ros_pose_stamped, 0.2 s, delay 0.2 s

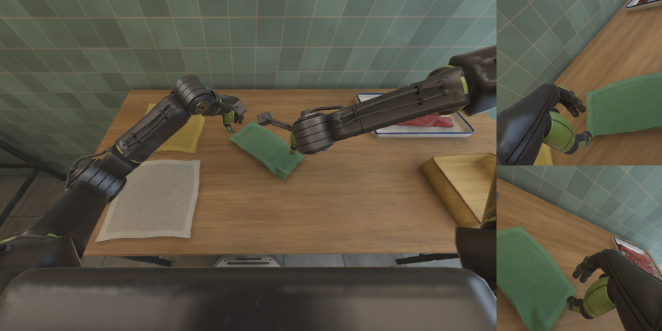R 446 -144 104, 11 2 -99, 91 -40 9, 32, tips 15 23 125, 24 70 125, 6 71 125, -10 40 66, -21 39 60. L 531 44 103, 4 -10 -99, -91 40 -7, 33, tips 15 -23 124, 24 -71 125, 6 -71 125, -10 -40 66, -21 -40 59. Base. Head 0 57. Camera 93 -1 540, 54 0 -84, 0 -100 0
right_pose: {position: {x: 0.4461, y: -0.1443, z: 0.1037}, orientation: {x: 0.835, y: 0.547, z: 0.051, w: 0.020}}
right_gripper: {position: 0.0322}
right_thumb: {thumb_x: 0.0152, thumb_y: 0.0233, thumb_z: 0.1246}
right_index: {index_x: 0.0238, index_y: 0.0702, index_z: 0.1255}
right_middle: {middle_x: 0.0059, middle_y: 0.0709, middle_z: 0.1253}
right_ring: {ring_x: -0.0098, ring_y: 0.0402, ring_z: 0.0660}
right_little: {little_x: -0.0213, little_y: 0.0388, little_z: 0.0596}
left_pose: {position: {x: 0.5312, y: 0.0436, z: 0.1032}, orientation: {x: 0.546, y: -0.836, z: 0.052, w: 0.012}}
left_gripper: {position: 0.0327}
left_thumb: {thumb_x: 0.0147, thumb_y: -0.0231, thumb_z: 0.1243}
left_index: {index_x: 0.0237, index_y: -0.0708, index_z: 0.1252}
left_middle: {middle_x: 0.0060, middle_y: -0.0707, middle_z: 0.1253}
left_ring: {ring_x: -0.0097, ring_y: -0.0400, ring_z: 0.0660}
left_little: {little_x: -0.0214, little_y: -0.0396, little_z: 0.0590}
base: {forward: 0.0000, left: 0.0000, turn_left: 0.000}
head: {pan: -0.002, tilt: 0.999}

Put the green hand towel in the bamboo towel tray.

right_pose: {position: {x: 0.4681, y: -0.1570, z: 0.1181}, orientation: {x: 0.779, y: 0.626, z: 0.041, w: -0.003}}
right_gripper: {position: 0.0326}
right_thumb: {thumb_x: 0.0150, thumb_y: 0.0229, thumb_z: 0.1250}
right_index: {index_x: 0.0238, index_y: 0.0708, index_z: 0.1256}
right_middle: {middle_x: 0.0063, middle_y: 0.0712, middle_z: 0.1255}
right_ring: {ring_x: -0.0099, ring_y: 0.0402, ring_z: 0.0666}
right_little: {little_x: -0.0207, little_y: 0.0390, little_z: 0.0593}
left_pose: {position: {x: 0.5167, y: 0.0412, z: 0.1168}, orientation: {x: 0.623, y: -0.781, z: 0.038, w: 0.027}}
left_thumb: {thumb_x: 0.0146, thumb_y: -0.0225, thumb_z: 0.1243}
left_middle: {middle_x: 0.0059, middle_y: -0.0714, middle_z: 0.1254}
left_ring: {ring_x: -0.0098, ring_y: -0.0400, ring_z: 0.0662}
left_little: {little_x: -0.0210, little_y: -0.0396, little_z: 0.0583}
base: {forward: 0.0001, left: -0.0002, turn_left: 0.000}
